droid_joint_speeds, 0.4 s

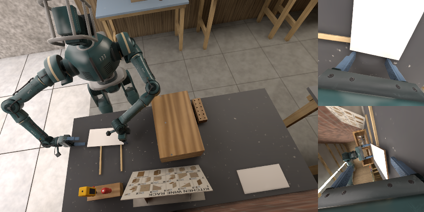R joints 60 75 -115 86 18 61 -58, 372 -300 66, 33 93 -17, -5 -16 -99, 110. L joints 72 11 -98 81 -106 76 -35, 441 -5 17, 0 0 -100, -95 33 0, 85. Torso joints 427. Base. Camera 899 154 1105, -47 11 -87, 37 93 -8

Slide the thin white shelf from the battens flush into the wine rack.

[0.00, -0.06, 0.05, 0.11, 0.02, -0.18, -0.01, 0.00, 0.00, -0.02, 0.00, 0.00, 0.00, 0.00, 0.01, 0.23, 0.000, 0.000, 0.000, 0.000]
